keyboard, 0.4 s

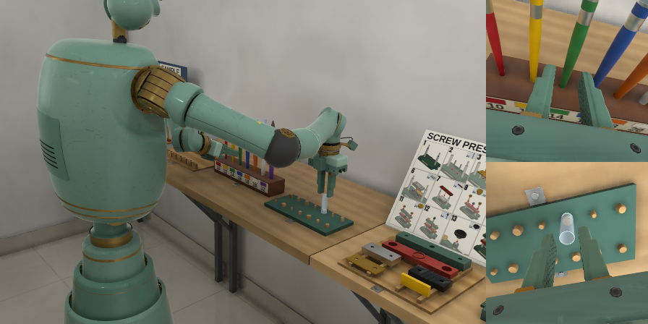R 251 565 1366, 0 100 0, 62 0 -78, 25. L -32 541 1658, 73 37 58, 62 0 -78, 26. Base. Camera 647, 0 33 94, 100 -1 0

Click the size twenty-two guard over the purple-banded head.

R> f19
